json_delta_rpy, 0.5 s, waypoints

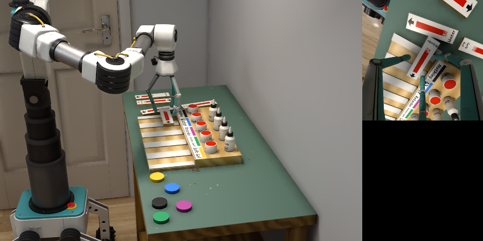R 513 -126 55, -1 0 -100, 100 6 -1, 74, tips 0 -44 200, 38 22 200, -37 21 200. Base. Camera 410 -1889 842, 8 90 -43, 100 -9 -1

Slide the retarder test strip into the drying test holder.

{"arm": {"position": {"x": 0.1, "y": 0.9, "z": -33.6}, "rotation": {"roll": 0.0, "pitch": -0.4, "yaw": 0.0}, "thumb": {"thumb_x": 0.0, "thumb_y": -0.2, "thumb_z": 0.0}, "index": {"index_x": 0.4, "index_y": 0.1, "index_z": 0.0}, "middle": {"middle_x": -0.3, "middle_y": 0.2, "middle_z": 0.0}}, "base": {"forward": 0.0, "left": 0.1, "turn_left": 0.0}}
